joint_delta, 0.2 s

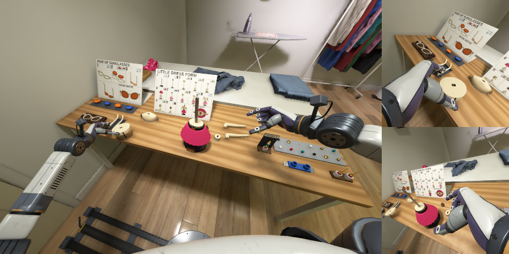R joints 73 104 -81 134 77 -19 78, 451 -292 273, 28 77 -58, 94 -34 0, 57, tips 15 -2 125, 15 96 126, 6 44 74, -10 40 66, -21 39 60. L joints 19 44 -15 89 41 -35 73, 674 354 98, 53 -62 -58, -76 -65 0, 96, tips 15 10 124, 21 -101 126, 4 -103 125, -13 -104 122, -28 -102 103. Torso joints 639. Base. Head -8 46. Camera 130 -11 612, 69 -10 -72, -14 -99 0

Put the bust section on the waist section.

R500499500500498499503501m500500500r500500500l500500500 L500500500499500500500500t500500500i500498500m500500500r500500500l500500500 B500500500
